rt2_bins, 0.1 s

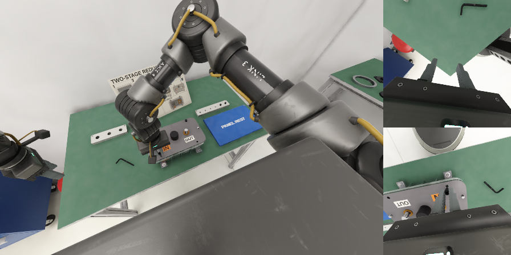R 384 17 136, 0 0 -100, -5 100 0, 11. L 429 380 192, 0 -1 -100, -85 -53 0, 48. Base. Camera 116 -27 665, 53 -22 -82, -38 -92 0

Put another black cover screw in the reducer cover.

0 128 128 123 128 128 128 255 128 128 128 128 128 128 145 128 128 128
